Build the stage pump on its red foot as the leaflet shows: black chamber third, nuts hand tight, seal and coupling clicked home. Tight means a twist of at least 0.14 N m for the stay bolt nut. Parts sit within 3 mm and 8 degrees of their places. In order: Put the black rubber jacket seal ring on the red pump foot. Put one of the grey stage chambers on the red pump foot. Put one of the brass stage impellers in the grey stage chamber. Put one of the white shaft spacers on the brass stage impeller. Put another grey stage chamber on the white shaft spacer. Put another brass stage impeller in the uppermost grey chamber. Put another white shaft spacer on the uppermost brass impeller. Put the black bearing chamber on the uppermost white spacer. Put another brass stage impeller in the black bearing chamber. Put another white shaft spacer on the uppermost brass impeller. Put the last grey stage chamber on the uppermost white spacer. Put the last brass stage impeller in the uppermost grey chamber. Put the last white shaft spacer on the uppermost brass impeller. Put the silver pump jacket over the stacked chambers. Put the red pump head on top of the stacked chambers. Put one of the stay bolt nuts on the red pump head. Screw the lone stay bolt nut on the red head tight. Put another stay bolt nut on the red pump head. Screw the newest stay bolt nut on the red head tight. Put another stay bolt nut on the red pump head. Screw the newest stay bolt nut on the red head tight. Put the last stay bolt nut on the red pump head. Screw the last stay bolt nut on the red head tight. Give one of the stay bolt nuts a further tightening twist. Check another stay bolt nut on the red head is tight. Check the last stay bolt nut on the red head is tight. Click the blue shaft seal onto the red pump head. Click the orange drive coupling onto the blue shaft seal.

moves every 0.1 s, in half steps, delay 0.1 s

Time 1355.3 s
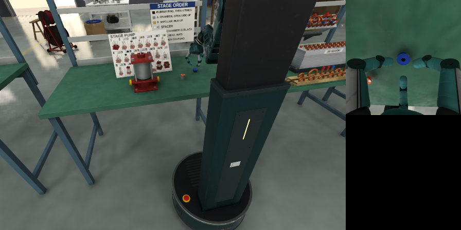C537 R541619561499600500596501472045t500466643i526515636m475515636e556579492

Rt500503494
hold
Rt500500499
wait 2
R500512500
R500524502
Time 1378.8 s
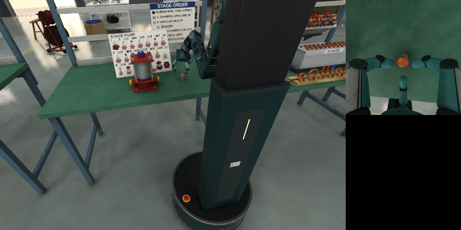C537 R516622535500600500599500484042t500471636i525514636m475515636e546592473

R500534500
R500530500
R500524500500500500500
R500514500
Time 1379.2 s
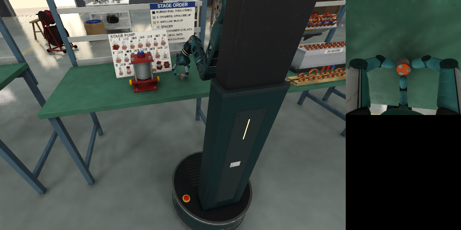C537 R516629535500600500599500485042t500471636i525514636m475515636e546593471

hold
hold
hold
Rt500506500i496498500m504498500
hold
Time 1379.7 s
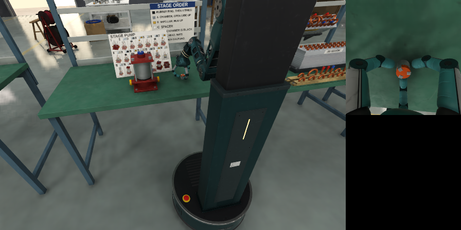C537 R516631535500600500599500485041t500471636i525514636m475515636e546593470

Rt500505500i496497500m504497500
Rt500503500i496497500m504498500
Rt500502500i496498500m504498500
Rt500503500i496497500m504497500
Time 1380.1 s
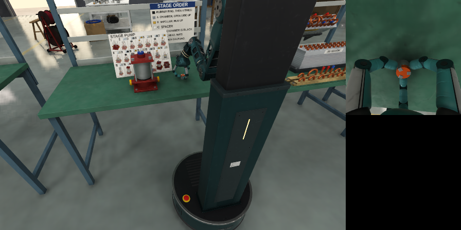C537 R516631535500600500599500485029t500478637i520511637m480512637e546593470

Rt500499500i499500500m501500500
Rt500505496i491495494m509495494
Rt500513491i482490486m518490486
Rt500517488i477487480m523487480
Rm522487481
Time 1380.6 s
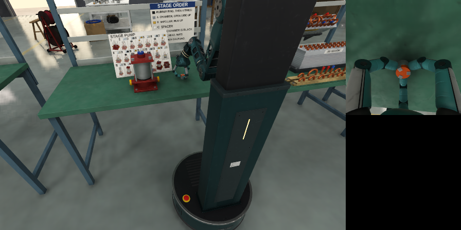C537 R516631535500600500599500485025t500479635i517510636m482510636e546593470

hold
hold
R500486500
R500470500
R498450500
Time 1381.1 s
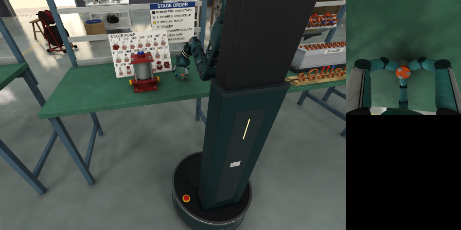C537 R516630535500600500599500485025t500479635i517510636m482510636e546593470

R491434496
R469414494500506502500
R443400487499510504500
R422394481499516504500
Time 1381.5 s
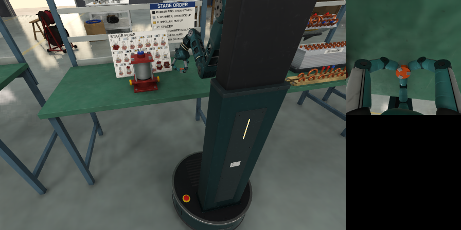C537 R513617534499600500599501483025t500479635i517510636m482510636e544591474

R413396477499520504500
R407398476499522504500
R403402475499520504500
R399406475499518504500
